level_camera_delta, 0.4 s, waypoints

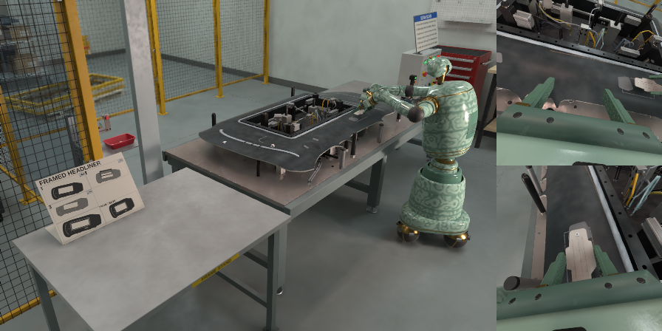R 830 960 2870, -58 65 -50, -74 -15 66, 52. L 720 856 2574, -56 65 52, 68 -1 74, 90. Base. Camera 1872, 0 44 90, 100 0 0

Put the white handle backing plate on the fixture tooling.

R480522478499501500490 L499499500500500500500 B500500500
